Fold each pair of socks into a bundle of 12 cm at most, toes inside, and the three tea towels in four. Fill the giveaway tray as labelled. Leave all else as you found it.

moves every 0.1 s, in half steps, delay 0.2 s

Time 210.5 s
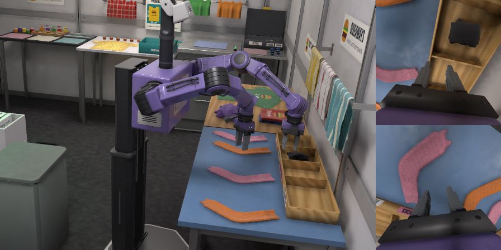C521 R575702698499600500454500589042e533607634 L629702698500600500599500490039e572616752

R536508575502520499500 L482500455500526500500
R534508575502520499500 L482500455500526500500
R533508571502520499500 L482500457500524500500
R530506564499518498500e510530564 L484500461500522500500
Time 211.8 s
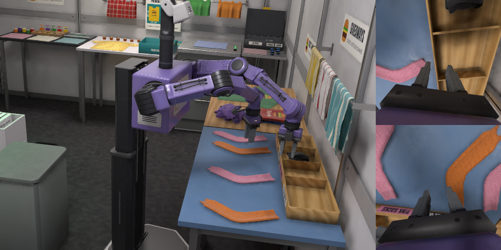C521 R587705725500600500478500598042e540618663 L623702682500600500591500459039e569622741

B500500501
B500500508
B500500520
R499500502 L501500502 B500500534
R499500504 B500500546
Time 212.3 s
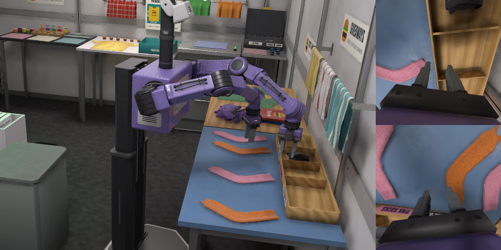C521 R587704726500600500477500597042e541618665 L623702684500600501592500461039e569622744

L501500506 B500500557
B500500565
R498500502500498500500 B500500571
B500500576
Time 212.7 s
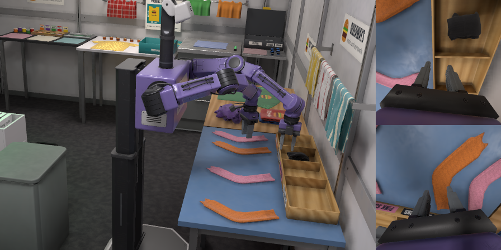C521 R585704743500600500463500593042e548618676 L627702706500600501597500474039e564622759

L498500502 B500500579
B500500579
B500500576
R500498500 B500500572
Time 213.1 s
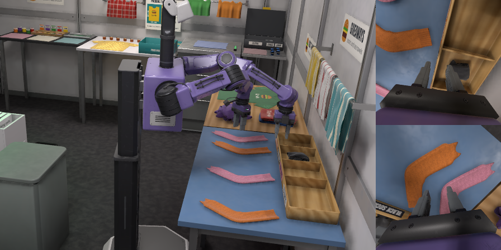C521 R576705768500600500443500582042e556618695 L626702741500600500600500496039e552622779

B500500566
L499498496 B500500558
B500500547
R501500498 B500500535
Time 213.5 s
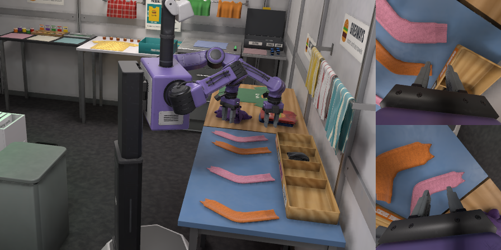C521 R565704786500600500429500570042e559618709 L619702770500600500599500515039e542622791

R501500496 L501500496 B500500523
B500500510
L502500494
L501500496
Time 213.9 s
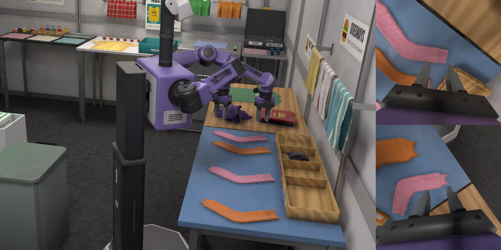C521 R557704797500600500421500561042e559618719 L612702786500600500596500526039e533622799

R501500498
hold
hold
R500508500 L500508500500500500497
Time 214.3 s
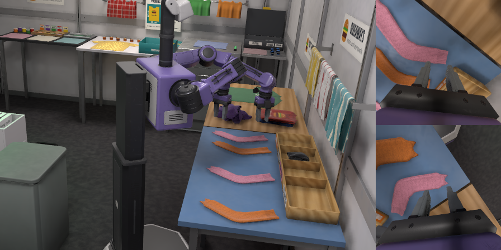C521 R557704796500600500421500561042e559618719 L612702785500600500597500526039e533622798

R501516498 L501518498
R501528498 L501532498
R503536499500502500500 L503542499
R503542499 L501548498
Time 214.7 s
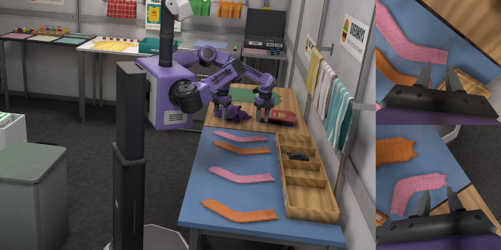C521 R557706796500600500421500561042e559619719 L612704785500600500597500526036e534623798

R503544499e507534503 L501548498
R503544499e513542501 L501548498
R503544499500502500500e511542500 L503548497
R503544499 L503548497
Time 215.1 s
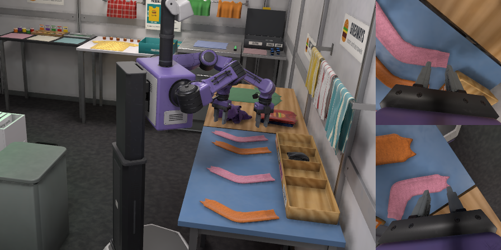C521 R558713796500600500421500562042e560622720 L612711785500600500597500526036e534628797

R501544498 L501548498
R501540498 L501544498
R503534499501502498500e504530501 L501540498
R503526499e506526496 L501532498
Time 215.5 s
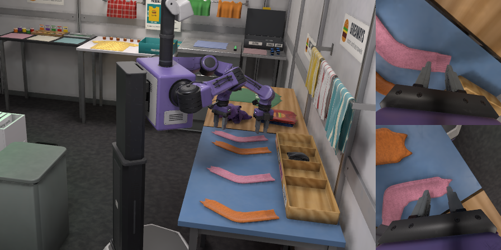C521 R558721796500600500422500563042e561629721 L613720785499600500597500526036e535634795

R503518499e507522494 L502522501
R501510498e505516498 L502512501
Re503508497
hold
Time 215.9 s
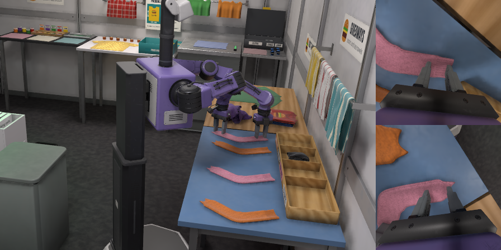C521 R559726796500600500423500563042e561634721 L613726785500600500597500526036e536639794

hold
R500500500
hold
R500502500 L500502500
R500504500 L500504500
R500506500 L500506500
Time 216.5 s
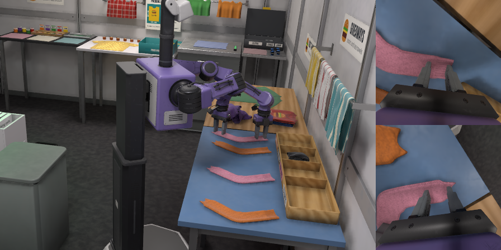C521 R559727796500600500423500563042e562635720 L613727785500600500597500526036e536640794

R500506500 L500508500
R500506500 L500508500
R500506500 L500508500
R500508500 L500508500500502500500
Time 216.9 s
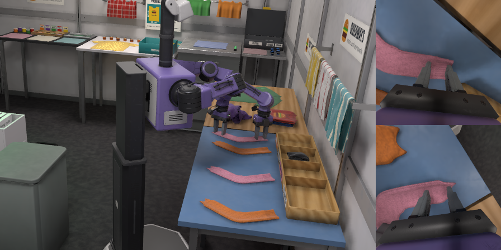C521 R559727796500600500423500563042e562635720 L613728785500600500597500526036e536641793

hold
R500506500
hold
hold
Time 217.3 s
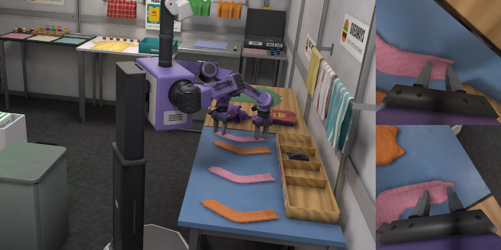C521 R558728796501600500423501563042e561635721 L613728785500600501597500525036e536641793

R500506500499500502493 L498506499500500500493
R503506499 L496506499
R506506496499500502494 L494506498499500502496
R507506494 L494506498
R507506494500500500495 L494508498499500502496
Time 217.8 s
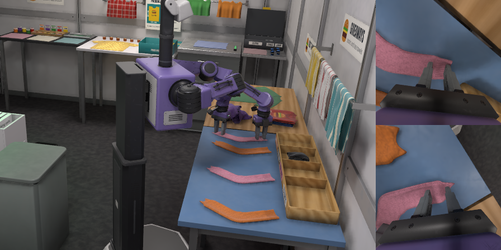C521 R559728795500600500423500563029e562635720 L613728784500600501597499525026e536640794

R507506494 L494506500
R507506494500500500494 L492506499500500500495
R509506495 L492508499
R509506495500500500494 L493508497499500502495
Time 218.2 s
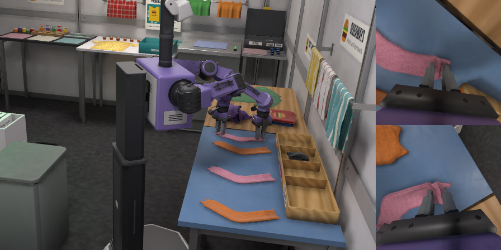C521 R560728795500600500423500563018e562635720 L612728784500600501597499525017e536639794

R509506495 L493508497
R509506493500500500494 L493506497499500502494
R512506492500500500494 L490508498499500502494
R509506493 L490508498
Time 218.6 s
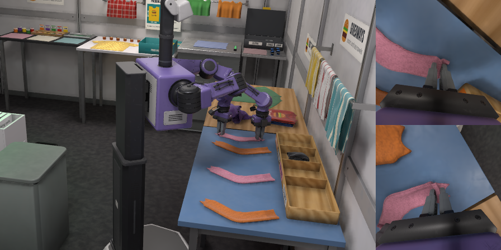C521 R561728794500600500423500563004e563635719 L611728784500600500597500526004e536637795

R507506494
hold
hold
hold
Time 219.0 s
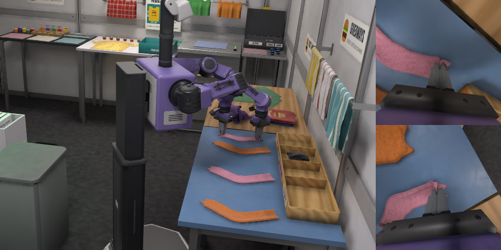C521 R562728793500600500423500563004e564634718 L610728784500600500597500526004e535636796

R503506499
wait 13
R503494497 L498498499
R504480495 L496488499
R504460491499500502500 L497474497
R499444487 L497460497498500499500
R496444477499494502500 L494452493
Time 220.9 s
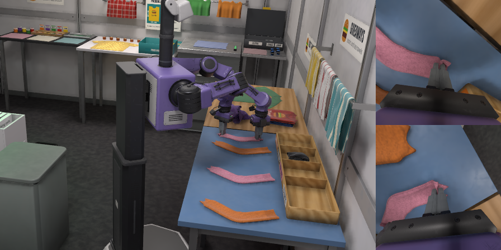C521 R562726792500600500422500563004e564632717 L609727784500600500597500525004e535634796

R494456465498486499500 L493452491
R493470454498476499500e524470460 L491464486500492500500
R492480445499470502500 L491476486499486502500
R488486439499468502500 L490484483499480502500
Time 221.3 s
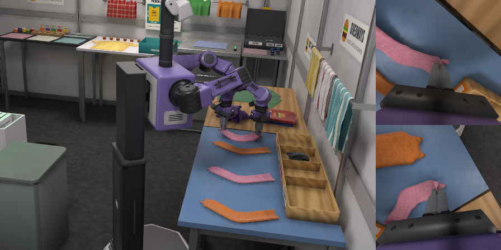C521 R562717788500600500419500559004e567624712 L608718782500600500597500526004e534626798

R487490435499470502500 L488488480500478500500
R484492433500472500500 L488490476500476500500
R484494433498474499500e521480448 L484492474500476500500
R484494433498476499500e518482449 L484492470499476502500
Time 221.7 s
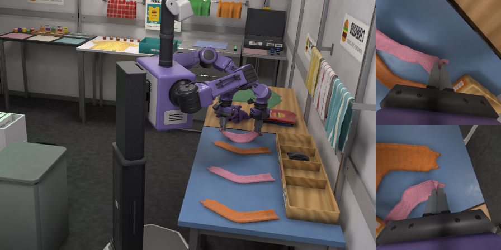C521 R560714779500600500411500545004e571621705 L607716780500600499593500536004e534623797

R486496432497478501500e518486449 L481492467499474502500
R486496432499480502500e514482448 L480492464500474500500
R484498433499480502500e514486449 L479494461500476500500
R482498432500482500500e512488449 L478494459500478500500
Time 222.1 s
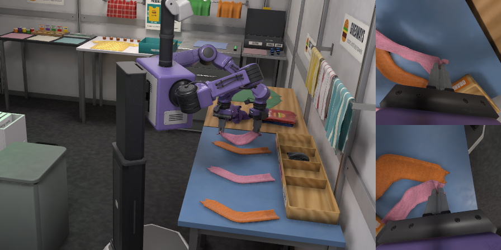C521 R557713765500600500404500529004e576616693 L604714774500600499586501551004e533618794

R482498432498482499500 L478494459499478502500
R482498432498484499500 L477496456500478500500
R484498433499484502500 L478498459500478500500
R484498433499484502500 L477498456500480500500
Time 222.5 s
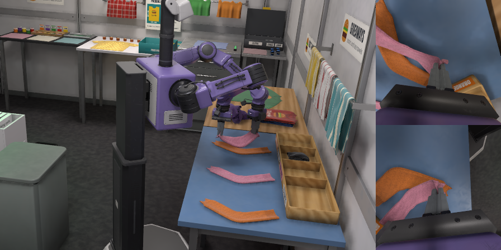C521 R554713753500600500402500518004e578614684 L600713766500600499578501563004e532614789

R483500435499484502500e506496447 L478498459499480502500e495490485
R483500439498486499500e504498452 L480498460499482502500e498496495
R487500447498488499500 L481500467500484500500e499498502
R488500459498492499500 L485500473500490500500e500502504
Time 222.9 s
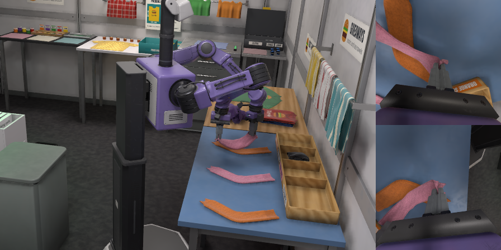C521 R552712742499600500400499509004e578612677 L596713760500600500570500572004e532611786

R490500470500494500500 L488500480500492500500e500502504
R494500483500496500500 L494500489
hold
hold
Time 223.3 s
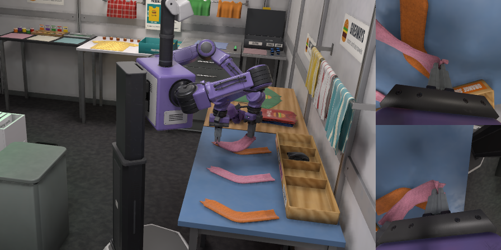C521 R549712734500600500400500503004e579612669 L593713754500600500564500577004e531611786

hold
hold
B500500498
B501500491
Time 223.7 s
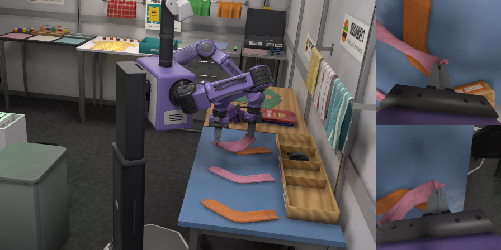C521 R549712733500600500400500502004e579612669 L593713754500600500563500577004e531611786

B502500478
R501500498 L501500498 B503500465
L501500496 B503500453
B504500442
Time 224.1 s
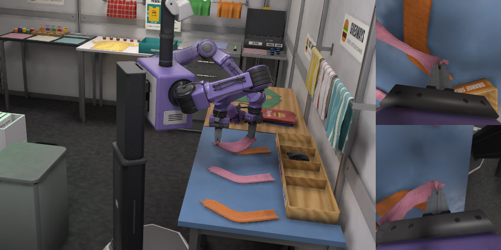C521 R550712731500600499400500505004e578612666 L595713751500600499565501576004e534611785

L499500496 B505500433
R499500498 B506500428
B506500424
B506500422
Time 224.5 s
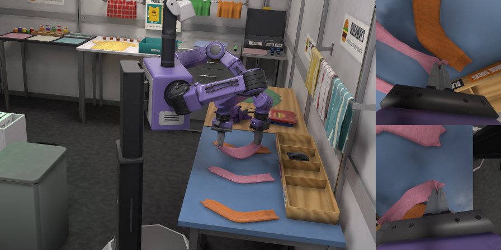C521 R553712717500600500403500524004e566612645 L600713727500600500578500562004e549611770

B506500422
B506500425
B506500430
B505500437
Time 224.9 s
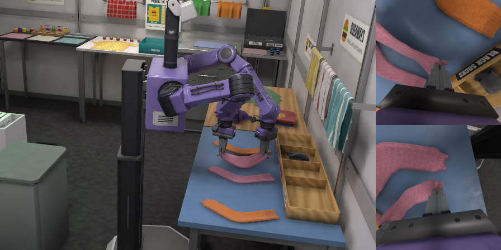C521 R553712699500600500411500545004e549612626 L601713698500600500590500543004e561612752

B504500447
B503500458
R500498502 B503500470
L501498504 B502500483
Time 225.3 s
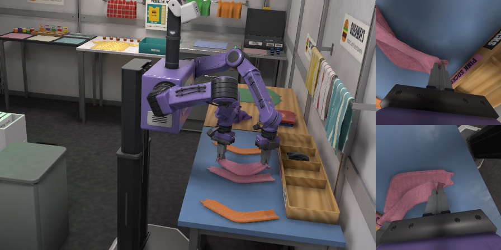C521 R550712685500600500420500560004e535612615 L598713676500600500596500526004e567612738

R503500503
hold
hold
hold
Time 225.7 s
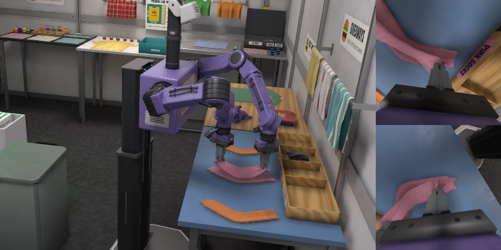C521 R549712682500600500423500563004e532612614 L596713671500600500598500522004e568611735

L500500500
hold
hold
hold
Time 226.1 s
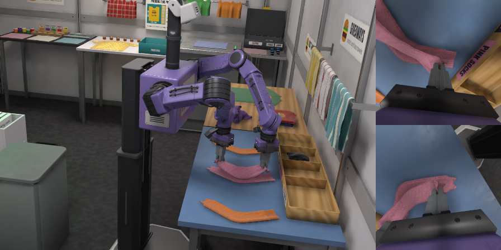C521 R549712682500600500423500563004e533612614 L596712671500600500598500522004e568611735

hold
hold
R498500494 L498500494
R497502490 L499500488
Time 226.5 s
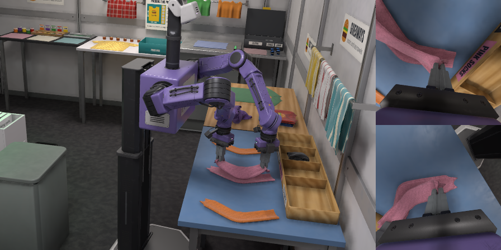C521 R549712682500600500423500563004e533612614 L596713671500600500598500522004e568611735

R497506484 L497504482
R497510482502498499500 L496508480e501518489
R499518488 L499516488e507522496
R500524500 L499522498499498498500e511520503
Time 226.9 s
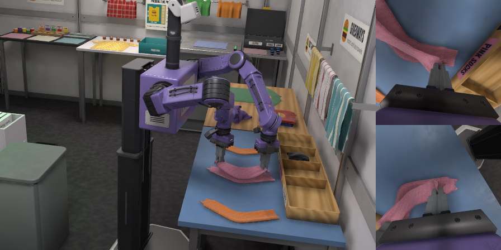C521 R549713680500600500422500563004e531612612 L596713669499600500598501522004e567613734

R502528508 L502528508
R501528512 L503528512
R501528512 L504530513
R501528512 L503528512
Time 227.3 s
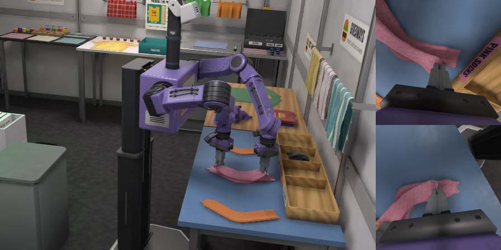C521 R549718681500600501422499563004e533615613 L596718669500600500597500523004e569617734

R503528512 L501528512
R504526513e517522516 L502528514
R504524513e517522514 L504526513
R504520513e514518513 L504522513
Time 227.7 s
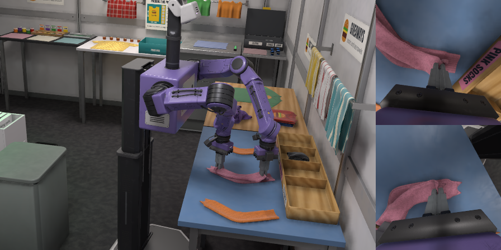C521 R549723683500600501422499563004e537618616 L597723671500600500597500523004e570619734

R503516510e512512511 L503516510
R502512508e509508510 L500512508
R501506504e504506505
Re501504502
